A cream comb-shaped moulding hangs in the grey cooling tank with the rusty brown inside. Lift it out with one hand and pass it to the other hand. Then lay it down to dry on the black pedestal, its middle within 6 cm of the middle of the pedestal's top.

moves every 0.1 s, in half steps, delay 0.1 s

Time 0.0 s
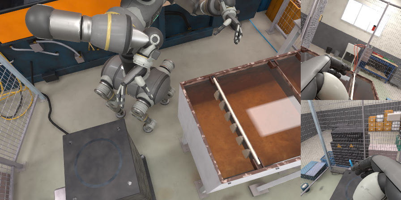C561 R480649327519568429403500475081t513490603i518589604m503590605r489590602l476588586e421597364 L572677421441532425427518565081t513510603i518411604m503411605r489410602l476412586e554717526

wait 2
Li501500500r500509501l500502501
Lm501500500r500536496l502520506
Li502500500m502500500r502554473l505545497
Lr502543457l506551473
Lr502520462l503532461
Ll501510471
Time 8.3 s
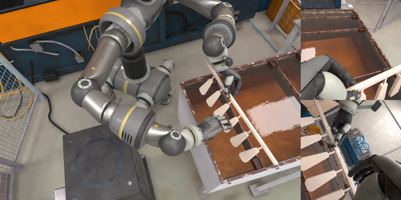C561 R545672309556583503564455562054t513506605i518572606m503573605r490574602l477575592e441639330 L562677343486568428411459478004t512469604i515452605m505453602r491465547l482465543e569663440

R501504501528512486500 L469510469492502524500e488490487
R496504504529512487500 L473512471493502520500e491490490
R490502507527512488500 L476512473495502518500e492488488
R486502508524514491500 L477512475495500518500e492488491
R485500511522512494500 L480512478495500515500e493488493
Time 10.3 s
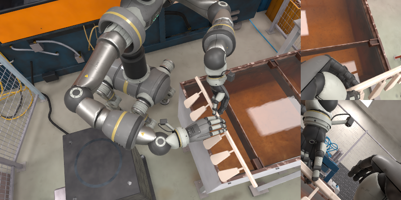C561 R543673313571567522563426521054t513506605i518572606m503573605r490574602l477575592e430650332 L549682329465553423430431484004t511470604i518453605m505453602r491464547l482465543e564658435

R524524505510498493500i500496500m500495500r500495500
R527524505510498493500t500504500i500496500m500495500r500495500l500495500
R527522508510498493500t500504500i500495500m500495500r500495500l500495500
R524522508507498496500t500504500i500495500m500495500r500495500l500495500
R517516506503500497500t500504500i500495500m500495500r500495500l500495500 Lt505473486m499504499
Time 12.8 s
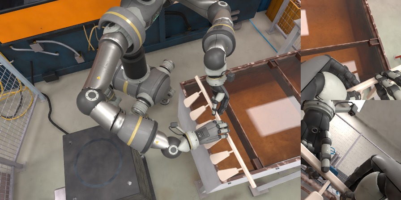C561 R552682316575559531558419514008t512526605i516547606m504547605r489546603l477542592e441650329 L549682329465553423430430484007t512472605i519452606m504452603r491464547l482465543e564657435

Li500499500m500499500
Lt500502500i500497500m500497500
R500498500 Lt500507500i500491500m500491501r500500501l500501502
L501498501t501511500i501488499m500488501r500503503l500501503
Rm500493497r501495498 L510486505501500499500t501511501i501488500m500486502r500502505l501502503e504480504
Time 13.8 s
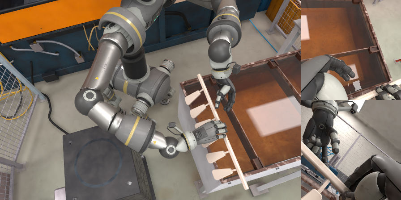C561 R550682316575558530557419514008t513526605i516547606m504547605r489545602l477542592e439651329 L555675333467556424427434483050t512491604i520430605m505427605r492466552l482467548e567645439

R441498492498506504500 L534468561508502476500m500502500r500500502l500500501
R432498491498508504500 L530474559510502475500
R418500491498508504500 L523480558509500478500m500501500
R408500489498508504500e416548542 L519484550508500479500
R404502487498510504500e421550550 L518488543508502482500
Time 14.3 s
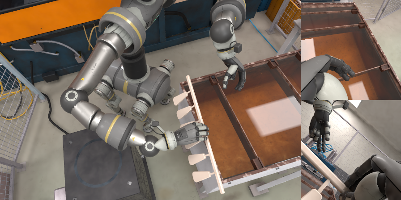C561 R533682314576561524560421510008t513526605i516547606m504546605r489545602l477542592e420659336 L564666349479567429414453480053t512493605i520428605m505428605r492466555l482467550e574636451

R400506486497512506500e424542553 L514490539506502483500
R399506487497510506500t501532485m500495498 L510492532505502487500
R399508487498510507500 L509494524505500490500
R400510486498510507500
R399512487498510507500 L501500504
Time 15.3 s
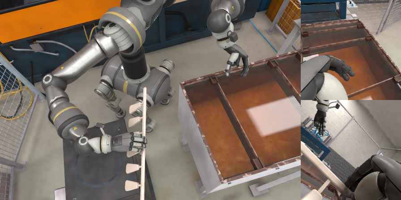C561 R478688306570571506571429501008t513526605i516547606m504547605r489545602l477542592e389671366 L568664360489573433408467479053t512493605i520428605m505428605r492466555l482467550e577631458

R406532486499510514500e481510536
R409536486499508517500e485498528
R411542486498508521500e489500521
R417552486499508525500e492506518
R426558487500508527500e495498507
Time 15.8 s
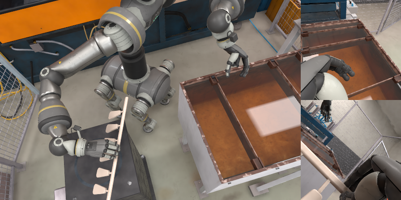C561 R452698302559581499580441495008t513526605i516547606m504547605r489545602l477542592e384673374 L568664359489573433408467479053t512493605i520428605m505428605r492466555l482467550e577631458

R440562487500508530500e497492503
R457564491500506533500e501504499
R475560493501504531500e502498496
R485554495503502530500t500532485e505500490
R494550497503500527500e508506488
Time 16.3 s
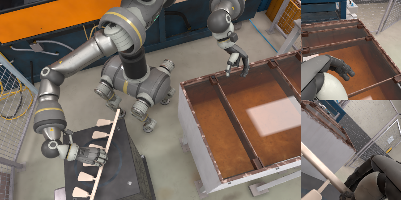C561 R437715299536593497593464489008t513526605i516547606m504547605r489545602l477542592e384673375 L568664359489573433408467479053t512493605i520428605m505428605r492466555l482467550e577631458

R502546496500500524500e506500489
R506540497502502523500e505490485 L500500500
R504534499502502520500
R504530499502500517500
R506526500502500514500e506500489
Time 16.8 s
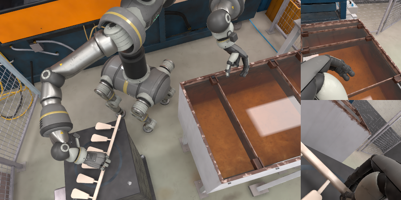C561 R436728298514599499598486488008t512526605i516547606m504547605r489545602l477542592e385673372 L568664360489573433408467479053t512493605i520428605m505428605r492466555l482467550e577631458

R506520500501500513500e506508492
R503516500501500510500e505504493
R501508501501500507500e503502494
R500502500
hold
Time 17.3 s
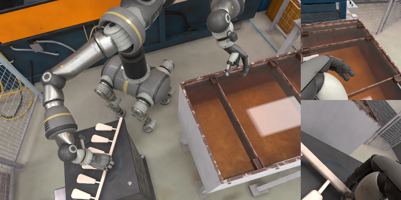C561 R436733298504600500599496488008t512526605i516547606m504547605r489545602l477542592e387673370 L568664360489573433408467479053t512493605i520428605m505428605r492466555l482467550e577631458

hold
hold
hold
R500502500
R500506500
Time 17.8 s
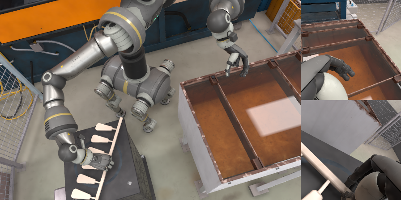C561 R436733298504600500599496488008t512526605i516547606m504547605r489545602l477542592e387673370 L568664360489573433408467479053t512493605i520428605m505428605r492466555l482467550e577631458

R500508500
R500510500
R500512500
R500510500
R500510500
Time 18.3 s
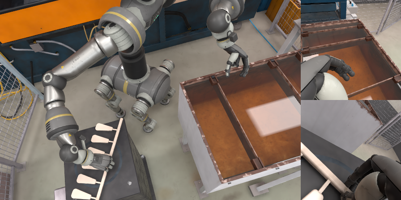C561 R436736298504600500599496488008t512526605i516547606m504547605r489546602l477542592e387674369 L568664360489573433408467479053t512493605i520428605m505428605r492466555l482467550e577631458

R500512500
R500500500
hold
hold
hold
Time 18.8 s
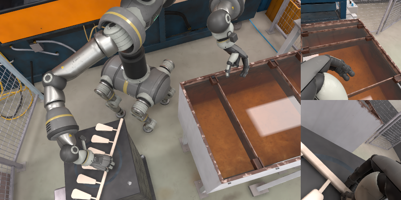C561 R436736298503600500599497488008t512527605i516547606m504547605r489546602l477542592e387674369 L568665359489574433408467479053t512493605i520428605m505428605r492466555l482467550e577631458

hold
hold
Rt500523491i501485494m500496498r501496498
R500498500t500507499i500496499m500499500r500499500
Rt500499500i499500500m500501500r500501500
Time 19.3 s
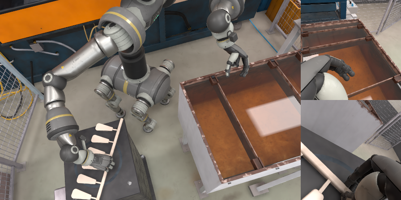C561 R436736298504600500599496488008t512526605i517548606m503547605r489546602l477542592e387674369 L568664360489573433408467479053t512493605i520428605m505428605r492466555l482467550e577631458

Ri498501500l500501500
Rt499500499r500501500l500502500
Rt499500499i499501499m500501499r500501500
Rt500498499i499503499m500503499r500503500l500504500
R500496500t500495500i499510499m500507500r500507499l500509500
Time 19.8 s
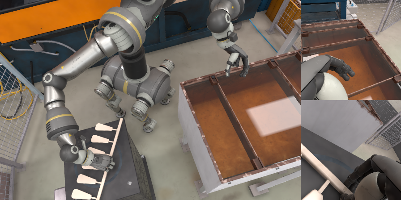C561 R436736298504600500599496488013t512524605i517550606m503549605r489548603l477544592e387674369 L568664360489573433408467479053t512493605i520428605m505428605r492466555l482467550e577631458

R500482500t500493500i500510500m500509501r500511499l499514500
R500466503500500497500t500492500i501510499m500511500l499515500
R501444504499500490500t501492500i501508500m500510500r500512500l500511501
R502428509498500483500t501496500i501506500m500507500l501510500
R502420511497500476500
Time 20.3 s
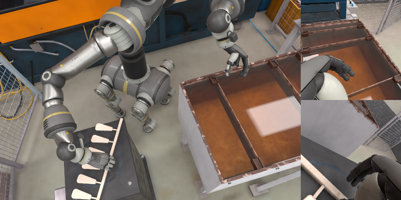C561 R437728298507600500599493488035t512515604i517562605m503562605r489560602l476561592e386673371 L568664360489573433408467479053t512493605i520428605m505428605r492466555l482467550e577631458

R504420516496500469500
R505428517496500463500
R505438517496500463500
R504448516496500463500
R504456516497500464500
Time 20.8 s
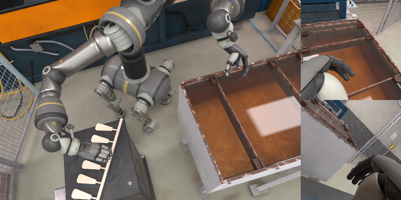C561 R439708302535593496593464488040t513513604i517566605m503565605r489566602l477567592e383677380 L568664360489573433408467479053t512493605i520428605m505428605r492466555l482467550e577631458

R505464514497500467500
R505470514497500473500
R505474512497500476500
R502480509498500480500
R501490504
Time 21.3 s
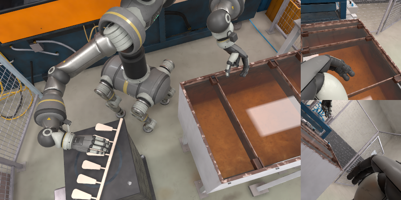C561 R441697306560580493579439490040t513513604i517566605m503565605r489566602l477567592e384686385 L568664360489573433408467479053t512493605i520428605m505428605r492466555l482467550e577631458

R501498501500500497500
hold
hold
hold
hold
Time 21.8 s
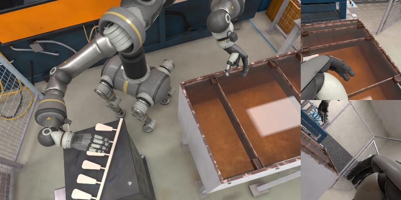C561 R441696307564577492576436490040t513513604i517566605m503565605r489566602l477567592e384687386 L568664360489573433408467479053t512493605i520428605m505428605r492466555l482467550e577631458

hold
hold
hold
hold
hold
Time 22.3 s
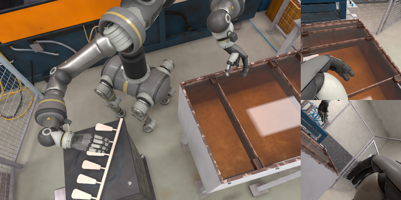C561 R441696307564577492576436490040t513513604i517566605m503565605r489566602l477567592e384687386 L568664360489573433408467479053t512493605i520428605m505428605r492466555l482467550e577631458

hold
hold
hold
hold
hold
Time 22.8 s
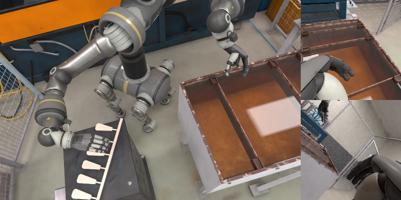C561 R441696307564577492576436490040t513513604i517566605m503565605r489566602l477567592e384687386 L568664360489573433408467479053t512493605i520428605m505428605r492466555l482467550e577631458

hold
hold
hold
hold
hold
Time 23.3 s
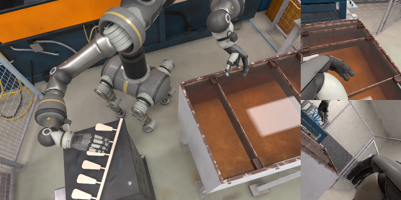C561 R441696307564577492576436490040t513513604i517566605m503565605r489566602l477567592e384687386 L568664360489573433408467479053t512493605i520428605m505428605r492466555l482467550e577631458

done
